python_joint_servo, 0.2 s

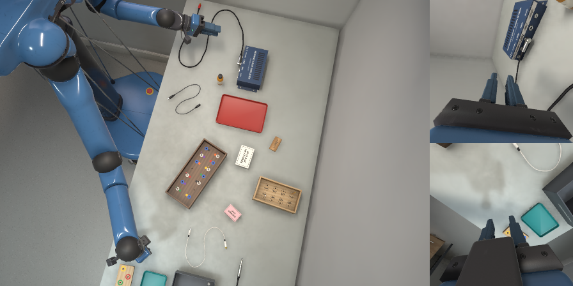R joints 59 41 69 0 -110 -110, 378 -709 137, 0 0 -100, 78 -62 0, 34. L joints -9 -25 128 -28 -38 119, 480 218 143, 92 15 -36, -35 -6 -93, 21. Torso joints 670. Base. Camera 625 -619 1501, -4 25 -97, 98 19 0
right.servo_j([1.028, 0.715, 1.211, -0.001, -1.926, -1.924])
right.gripper.move(0.034)
left.servo_j([-0.156, -0.440, 2.232, -0.488, -0.664, 2.082])
left.gripper.move(0.021)
torso.move(0.670)
base.move(0.000, 0.000, 0.000)

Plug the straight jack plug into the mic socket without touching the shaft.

right.servo_j([1.030, 0.719, 1.200, 0.000, -1.921, -1.926])
left.servo_j([-0.164, -0.440, 2.233, -0.498, -0.668, 2.091])
base.move(-0.007, -0.034, 0.057)
